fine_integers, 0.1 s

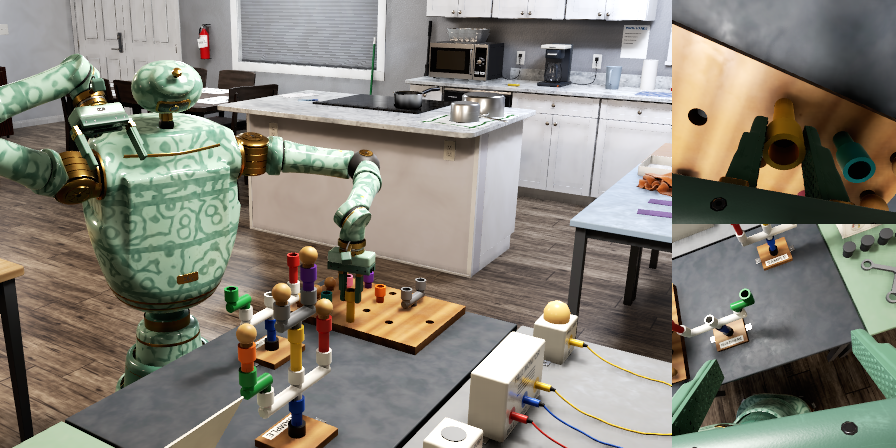R 291 -204 459, 60 14 -78, 23 -97 0, 110. L 444 308 67, 0 -1 -100, -86 -51 0, 29. Base. Camera 1771 -721 781, -77 57 -30, 59 81 1
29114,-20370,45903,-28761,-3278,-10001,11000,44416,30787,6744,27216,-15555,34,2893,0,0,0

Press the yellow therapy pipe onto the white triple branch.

29111,-20352,45901,-28762,-3279,-10000,11000,44409,30814,6850,27228,-15547,42,1893,-7,5,3
